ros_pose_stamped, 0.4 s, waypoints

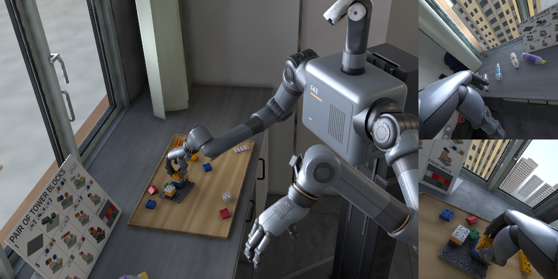R 490 -428 81, 7 3 -100, 60 -80 2, 25, tips 17 24 123, 25 65 125, 6 66 124, -14 43 57. L 511 326 424, 0 0 -100, -100 0 0, 96, tips 17 13 122, 29 -106 123, 6 -107 125, -18 -107 121. Base. Camera 899 954 1240, -31 -76 -58, -91 42 -7
right_pose: {position: {x: 0.4905, y: -0.4281, z: 0.0808}, orientation: {x: -0.949, y: -0.314, z: -0.040, w: 0.004}}
right_gripper: {position: 0.0252}
right_thumb: {thumb_x: 0.0168, thumb_y: 0.0239, thumb_z: 0.1235}
right_index: {index_x: 0.0252, index_y: 0.0653, index_z: 0.1250}
right_middle: {middle_x: 0.0056, middle_y: 0.0659, middle_z: 0.1240}
right_ring: {ring_x: -0.0136, ring_y: 0.0430, ring_z: 0.0566}
left_pose: {position: {x: 0.5110, y: 0.3258, z: 0.4239}, orientation: {x: 0.707, y: -0.707, z: 0.000, w: 0.001}}
left_gripper: {position: 0.0960}
left_thumb: {thumb_x: 0.0169, thumb_y: 0.0127, thumb_z: 0.1219}
left_index: {index_x: 0.0291, index_y: -0.1060, index_z: 0.1235}
left_middle: {middle_x: 0.0056, middle_y: -0.1069, middle_z: 0.1246}
left_ring: {ring_x: -0.0180, ring_y: -0.1070, ring_z: 0.1210}
base: {forward: 0.0000, left: 0.0000, turn_left: 0.000}

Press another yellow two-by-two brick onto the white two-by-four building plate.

right_pose: {position: {x: 0.4874, y: -0.4268, z: 0.0658}, orientation: {x: -0.947, y: -0.318, z: -0.040, w: 0.004}}
right_gripper: {position: 0.0103}
right_thumb: {thumb_x: 0.0208, thumb_y: 0.0583, thumb_z: 0.1104}
right_index: {index_x: 0.0232, index_y: 0.0454, index_z: 0.1180}
right_middle: {middle_x: 0.0056, middle_y: 0.0500, middle_z: 0.1174}
right_ring: {ring_x: -0.0135, ring_y: 0.0431, ring_z: 0.0566}
left_pose: {position: {x: 0.5114, y: 0.3256, z: 0.4236}, orientation: {x: 0.707, y: -0.707, z: 0.000, w: 0.001}}
base: {forward: 0.0001, left: 0.0000, turn_left: 0.000}
